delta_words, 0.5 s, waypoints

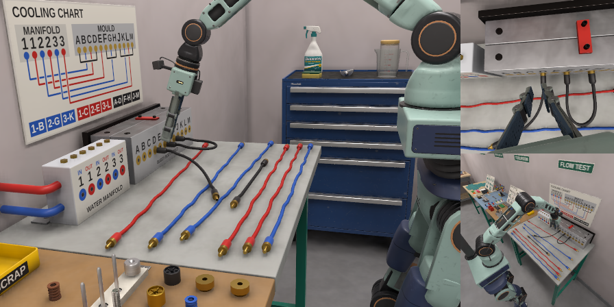R -180 280 1206, -33 94 3, 7 -1 100, 23. Base. Camera 398, -1 28 96, 100 3 0

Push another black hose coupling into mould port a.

R right 40 near 70 ccw 31 tipright 2 B499500500
